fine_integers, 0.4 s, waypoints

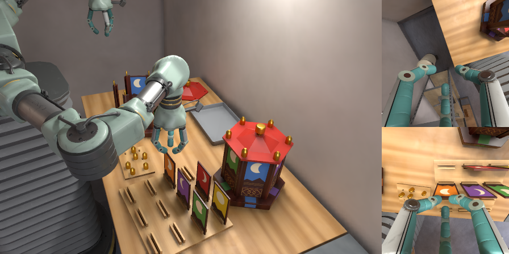R 387 -442 153, 0 0 -100, -55 -83 0, 17, tips 0 -17 146, 14 8 147, -15 8 147. L 450 220 283, 0 0 -100, 0 -100 0, 43, tips 0 30 147, 25 -15 147, -25 -15 147. Base. Camera 60 -1008 713, 46 66 -60, 83 -55 4
38714,-44226,15261,-30049,9083,44,1748,0,-1699,14615,1436,818,14678,-1453,825,14657,45043,22016,28319,-31401,-13,25,4341,0,3023,14682,2548,-1475,14692,-2548,-1474,14692,0,0,0

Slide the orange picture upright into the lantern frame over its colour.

38645,-44152,11418,-30122,9090,-95,894,0,-1299,14715,937,518,14678,-1053,625,14657,45061,21999,28310,-31406,-14,38,4362,0,3021,14686,2573,-1502,14702,-2578,-1495,14702,0,-3,2
